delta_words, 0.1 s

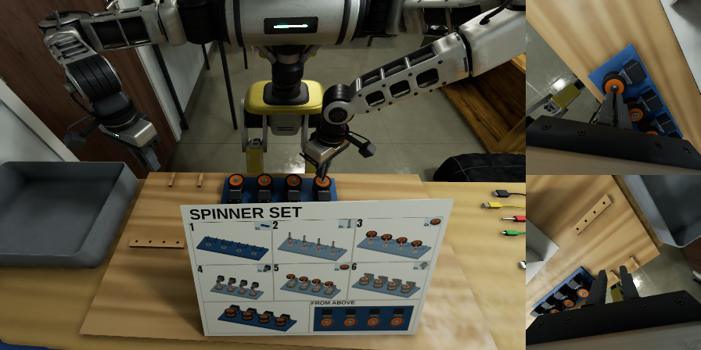R -281 403 364, 1 100 0, -88 1 47, 24. L 135 497 401, 0 100 0, -78 0 -63, 4. Base. Camera 593, -3 78 62, 100 4 0

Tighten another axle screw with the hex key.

R right 0 L right 4 down 2 away 2 cw 24 close 4 B500500500
